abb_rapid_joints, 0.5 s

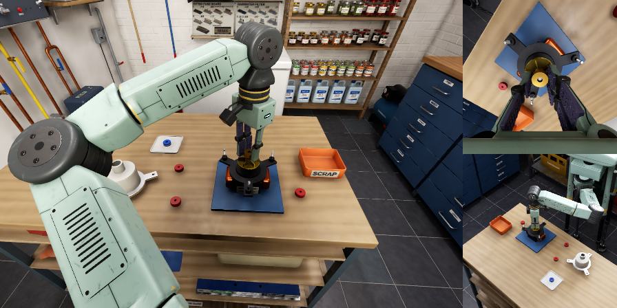R joints -36 106 67 106 68 106 164, 633 -148 133, 0 0 -100, 87 48 0, 26. Torso joints 595. Base. Camera 239 -17 474, 75 -16 -65, -21 -98 0
MoveAbsJ [-36.4,105.7,67.0,106.5,67.7,106.4,164.5], vmax, fine, tool0;
g_MoveTo 26.0;
Set_torso [595.4];
Set_base [0.0,0.0,0.0];

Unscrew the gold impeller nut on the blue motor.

MoveAbsJ [-38.2,110.7,70.1,106.3,64.3,101.9,135.9], vmax, fine, tool0;
g_MoveTo 17.3;
Set_base [0.1,0.0,0.0];
